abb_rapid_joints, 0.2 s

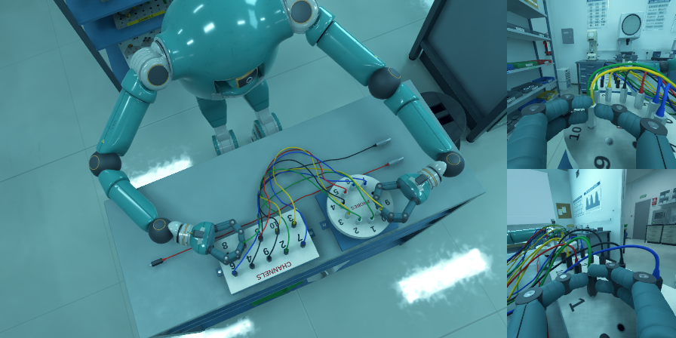R joints 55 62 -18 93 138 -33 18, 646 -177 82, 53 85 -3, 85 -53 -2, 3, tips 0 -12 129, 12 3 131, -12 12 131. L joints 89 50 -28 37 140 -82 0, 707 187 108, 17 -98 -7, -98 -17 -6, 4, tips 0 12 130, 12 -7 130, -12 -11 131. Torso joints 337. Base. Camera 863 -158 1121, -37 8 -93, 37 93 -7
T_ROB_R: MoveAbsJ [55.4,62.3,-18.5,92.5,138.5,-33.0,18.1], vmax, fine, tool0;
T_ROB_R: g_MoveTo 2.9;
T_ROB_R: Set_thumb [0.0,-12.4,129.5];
T_ROB_R: Set_index [11.5,3.5,131.3];
T_ROB_R: Set_middle [-11.5,11.8,131.2];
T_ROB_L: MoveAbsJ [88.8,49.6,-27.6,37.3,140.3,-81.8,0.3], vmax, fine, tool0;
T_ROB_L: g_MoveTo 4.1;
T_ROB_L: Set_thumb [0.0,12.0,129.5];
T_ROB_L: Set_index [11.5,-7.0,130.1];
T_ROB_L: Set_middle [-11.5,-11.4,131.2];
Set_torso [337.3];
Set_base [0.0,0.0,0.0];

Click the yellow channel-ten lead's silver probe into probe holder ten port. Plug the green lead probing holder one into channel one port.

T_ROB_R: MoveAbsJ [55.0,61.3,-18.6,91.5,138.1,-33.7,17.1], vmax, fine, tool0;
T_ROB_R: g_MoveTo 0.0;
T_ROB_R: Set_thumb [0.0,-0.5,122.5];
T_ROB_R: Set_index [11.5,-7.4,124.3];
T_ROB_R: Set_middle [-11.5,0.8,125.2];
T_ROB_L: MoveAbsJ [89.0,48.6,-27.7,34.9,139.9,-82.9,-1.1], vmax, fine, tool0;
T_ROB_L: g_MoveTo 0.0;
T_ROB_L: Set_thumb [0.0,1.1,122.5];
T_ROB_L: Set_index [11.5,0.4,125.8];
T_ROB_L: Set_middle [-11.5,-0.4,125.2];
Set_base [-0.2,0.1,0.0];
